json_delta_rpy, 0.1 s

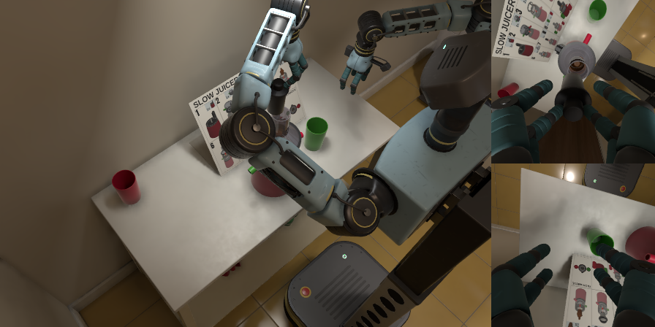R 424 -240 290, 0 1 -100, -24 97 1, 56, tips 19 -36 131, 19 36 131, -19 36 131, -19 -36 131. L 447 82 513, 0 1 -100, -87 -49 0, 50, tips 18 33 131, 19 -33 131, -19 -19 131, -19 20 131. Base. Camera -80 660 1337, 40 -35 -85, -65 -76 1

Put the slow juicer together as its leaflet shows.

{"left": {"position": {"x": 0.1, "y": -1.9, "z": 0.1}}}
